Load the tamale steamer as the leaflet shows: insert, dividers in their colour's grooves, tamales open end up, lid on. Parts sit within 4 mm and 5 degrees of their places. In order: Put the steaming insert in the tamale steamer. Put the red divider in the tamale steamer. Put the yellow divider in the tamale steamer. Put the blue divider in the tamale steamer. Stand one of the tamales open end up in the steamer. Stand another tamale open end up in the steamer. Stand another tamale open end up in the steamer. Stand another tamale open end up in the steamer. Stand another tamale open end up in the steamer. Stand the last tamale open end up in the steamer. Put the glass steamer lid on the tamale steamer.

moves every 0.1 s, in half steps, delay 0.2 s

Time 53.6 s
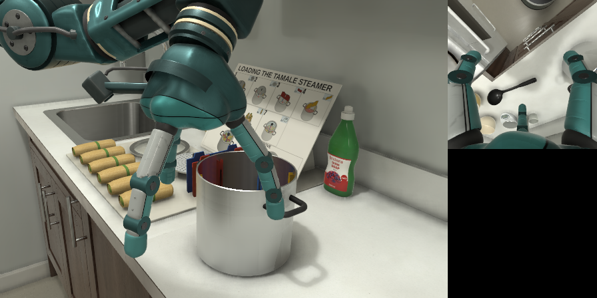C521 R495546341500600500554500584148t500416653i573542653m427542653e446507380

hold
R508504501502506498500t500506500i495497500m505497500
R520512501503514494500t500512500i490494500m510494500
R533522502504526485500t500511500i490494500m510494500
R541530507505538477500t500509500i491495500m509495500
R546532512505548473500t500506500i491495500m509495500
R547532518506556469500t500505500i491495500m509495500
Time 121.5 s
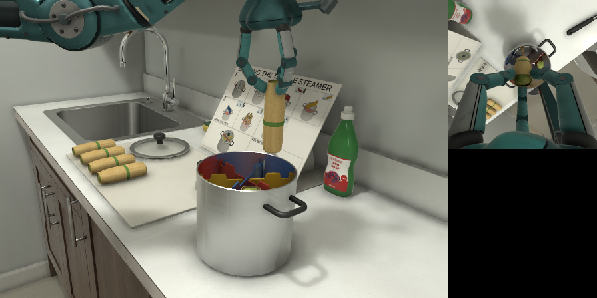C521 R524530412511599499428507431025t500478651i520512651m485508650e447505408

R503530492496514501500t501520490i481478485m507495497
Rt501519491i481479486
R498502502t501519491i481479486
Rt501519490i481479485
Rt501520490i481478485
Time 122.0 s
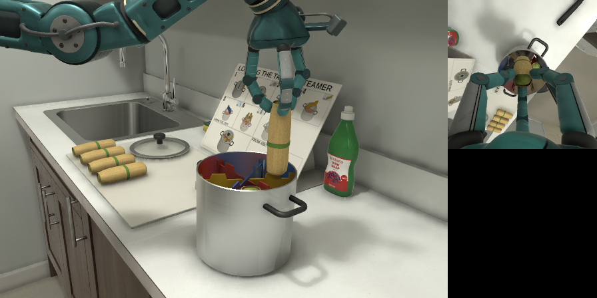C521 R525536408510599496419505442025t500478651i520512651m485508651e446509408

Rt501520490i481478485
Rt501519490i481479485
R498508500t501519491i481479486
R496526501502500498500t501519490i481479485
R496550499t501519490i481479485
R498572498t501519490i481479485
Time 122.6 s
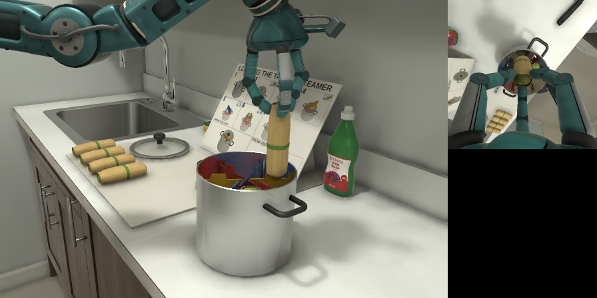C521 R525539409510599496419506442025t500478651i520512651m485508651e446512408

R500586500t501519491i481479486m507495497
R500590500t501519491i481479486m507495497
R498580500t501519491i481479486
R498564500t501519490i481479485m507495496
R498548500t501520490i481479485m507495496
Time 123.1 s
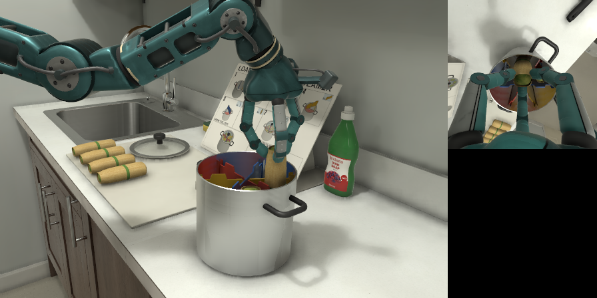C521 R524561408510599496419506442025t500478651i520512651m485508651e442526408

R500536500t501520490i481479485m507495496
R500526500t501519491i481479486m507495497
Rt501519491i481479486m507495497
Rt501519491i481479486m506495497
Rt501520490i481479485m507495496
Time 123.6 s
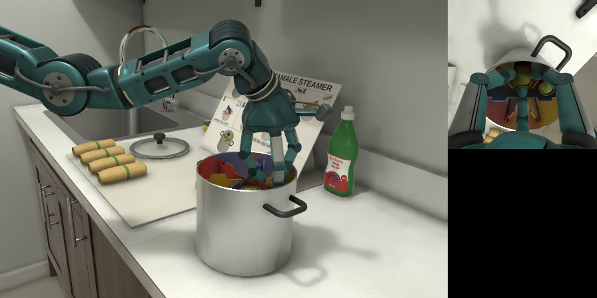C521 R524570408510599496419506442025t500478651i520512651m485508651e441530409

R498498500t501520490i481479485m507495496
R498500500t501510495i489490494m503498498
Rt500499500i499500500m500500501
Ri501500500m499500500
R500494500t500499500i501501500m498501500
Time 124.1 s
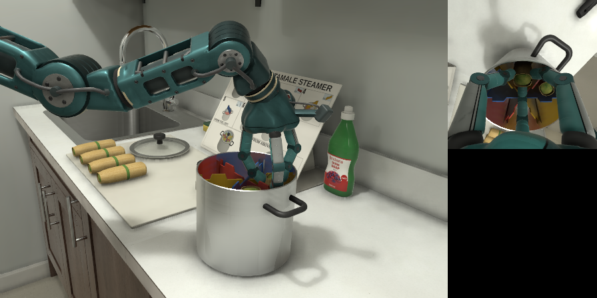C521 R524570408511599496419506442027t500477652i521512651m485509651e440530409

R500488500t500499500i501501500
R498480500t500495500i505503500m493504500
R498464500t500493500i506503500m489506501
R500444500t500494501i505503501
R491438507497490494500
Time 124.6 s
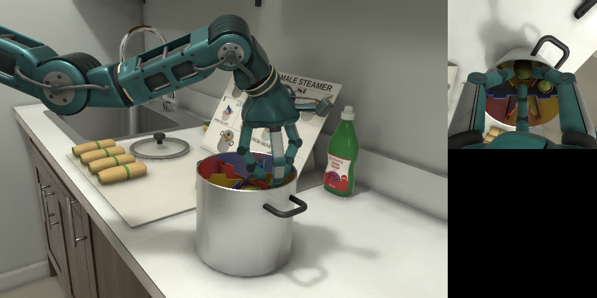C521 R524565408511599496419506442038t500472652i525514651m479512651e441528408

R473448522494472485500m497502501
R452468537491458477500t500499500
R436484549491454475500
R425500558489456477500
R419510561489456477500
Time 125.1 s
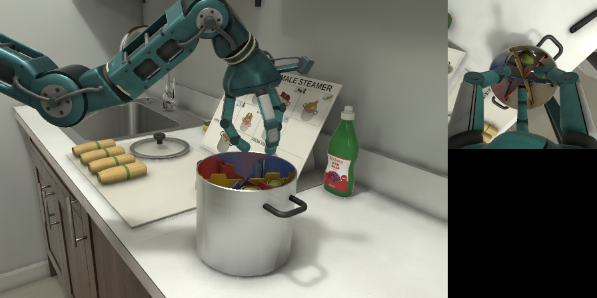C521 R516553415527596495439514422048t500468652i528516652m472516652e436539410

R418518563491456479500
R416524566491458479500
R416528566491460479500
R416530566491460481500
R416530564491460481500
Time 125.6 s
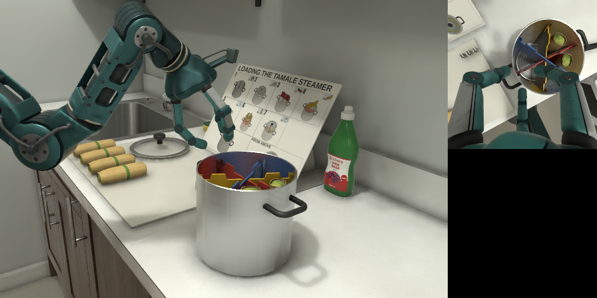C521 R495558432549587501476514404048t500468652i528516652m472516652e420560417

R416532564491458479500
R416534564491458481500
R416536564491460481500
R415536562491460481500
R415536562491460479500
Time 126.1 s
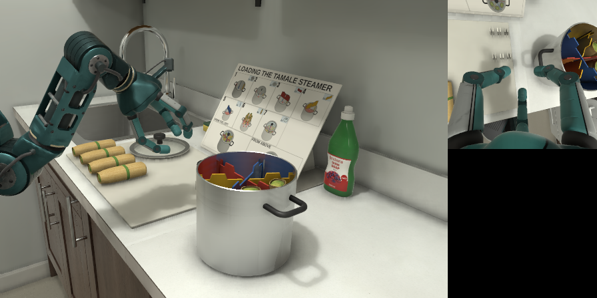C521 R473566450562577514515506401048t500468652i528516652m472516652e399574421

R417534559491460479500
R417534557491460481500
R417536555489458481500
R419536555489458479500
R420536551487458478500
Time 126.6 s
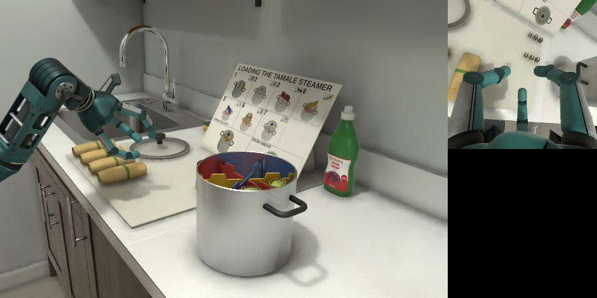C521 R450575466567567532550491414048t500468652i528516652m472516652e374581422

R419538547485458478500
R424538538481462476500
R433536525479468477500
R451536514482476482500
R476536505489486489500
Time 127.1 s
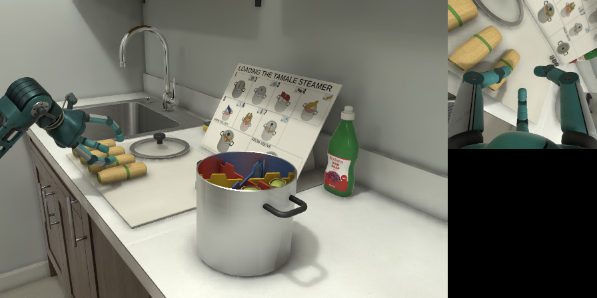C521 R430584478567558546572465440048t500468652i528516652m472516652e355582415

R492528501
R500514500
R500504500
hold
hold
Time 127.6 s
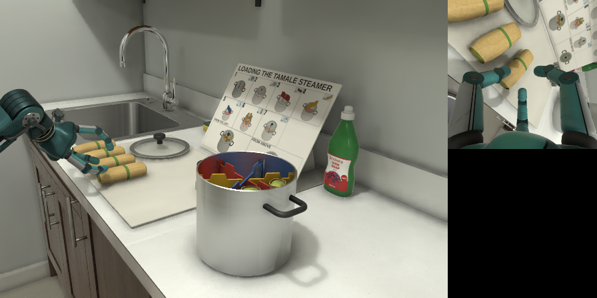C521 R426590479567558547573459446048t500468652i528516652m472516652e351581412

R500514500
R502530498
R500538498
R500538500
R500534500
R500528500
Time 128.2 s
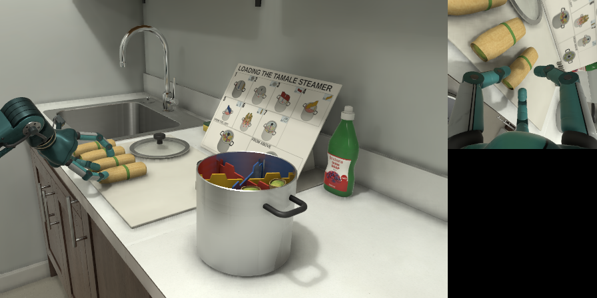C521 R426596478567558547574459446048t500468652i528516652m472516652e348580410

R500516500
R498506500
hold
hold
Rt500502500i498499500m502499500
